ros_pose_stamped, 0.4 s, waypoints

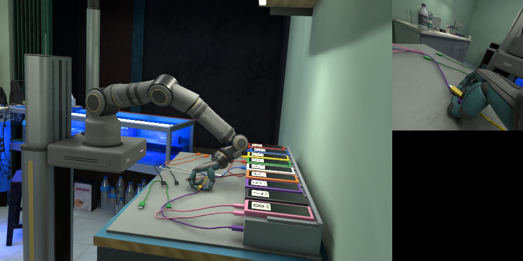R 461 -146 860, -1 -51 -86, -97 -21 14, 6, tips 14 26 90, 14 54 93, 5 36 61. Base. Camera 618 -1252 1250, -16 97 -17, 98 17 6
pose: {position: {x: 0.4612, y: -0.1461, z: 0.8604}, orientation: {x: 0.761, y: -0.592, z: 0.159, w: 0.214}}
gripper: {position: 0.0061}
thumb: {thumb_x: 0.0144, thumb_y: 0.0265, thumb_z: 0.0903}
index: {index_x: 0.0144, index_y: 0.0540, index_z: 0.0927}
middle: {middle_x: 0.0054, middle_y: 0.0363, middle_z: 0.0610}
base: {forward: 0.0000, left: 0.0000, turn_left: 0.000}

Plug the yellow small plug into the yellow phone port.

pose: {position: {x: 0.4595, y: -0.1465, z: 0.8600}, orientation: {x: 0.760, y: -0.592, z: 0.160, w: 0.214}}
gripper: {position: 0.0051}
thumb: {thumb_x: 0.0143, thumb_y: 0.0266, thumb_z: 0.0903}
index: {index_x: 0.0147, index_y: 0.0520, index_z: 0.0920}
middle: {middle_x: 0.0045, middle_y: 0.0372, middle_z: 0.0633}
base: {forward: 0.0000, left: 0.0001, turn_left: 0.000}
